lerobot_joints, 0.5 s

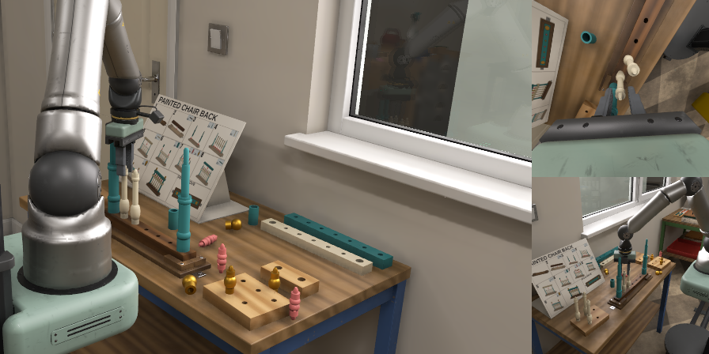R joints -53 30 -8 104 6 47 101, 390 370 170, 0 0 -100, -86 -50 0, 27. Torso joints 492. Base. Camera -441 -921 657, 68 66 -31, 71 -70 7
{"j1.pos": -52.7, "j2.pos": 30.1, "j3.pos": -8.2, "j4.pos": 103.6, "j5.pos": 6.1, "j6.pos": 46.8, "j7.pos": 101.3, "grip.pos": 25, "t1.pos": 491.6, "forward.pos": 0.0, "left.pos": 0.0, "turn_left.pos": 0.0}

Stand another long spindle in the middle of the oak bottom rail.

{"j1.pos": -51.6, "j2.pos": 28.6, "j3.pos": -9.5, "j4.pos": 94.3, "j5.pos": 7.0, "j6.pos": 57.1, "j7.pos": 104.1, "grip.pos": 28, "t1.pos": 491.6, "forward.pos": 0.0, "left.pos": -0.2, "turn_left.pos": 0.0}
